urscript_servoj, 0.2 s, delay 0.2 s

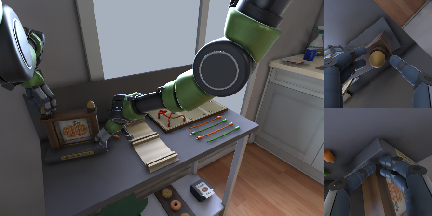R joints -26 14 49 -48 -35 -52, 586 15 46, 39 48 -79, -60 78 17, 6, tips 0 -12 145, 12 12 146, -12 11 146. L joints -6 30 59 -21 -67 -134, 666 178 194, -14 -10 -99, 81 57 -17, 39, tips 0 29 145, 12 -27 146, -12 -28 146. Torso joints 832. Base. Camera -40 125 518, 75 -46 -48, -52 -85 1
servoj([-0.4584, 0.2472, 0.8618, -0.8297, -0.6176, -0.9023]) # right
rq_move(242) # right
set_thumb([0.000, -0.012, 0.145]) # right
set_index([0.012, 0.012, 0.146]) # right
set_middle([-0.012, 0.011, 0.146]) # right
servoj([-0.1088, 0.5229, 1.0349, -0.3715, -1.1690, -2.3396]) # left
rq_move(176) # left
set_thumb([0.000, 0.029, 0.145]) # left
set_index([0.012, -0.027, 0.146]) # left
set_middle([-0.012, -0.028, 0.146]) # left
set_torso([0.832])
set_base([0.000, 0.000, 0.0000])

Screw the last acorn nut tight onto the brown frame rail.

servoj([-0.4631, 0.2594, 0.8203, -0.8710, -0.6085, -0.8576]) # right
rq_move(235) # right
set_thumb([0.000, -0.013, 0.145]) # right
set_index([0.012, 0.018, 0.150]) # right
servoj([-0.1251, 0.6494, 0.8180, -0.5175, -1.6109, -1.2951]) # left
rq_move(175) # left
set_base([0.000, 0.000, 0.0002])
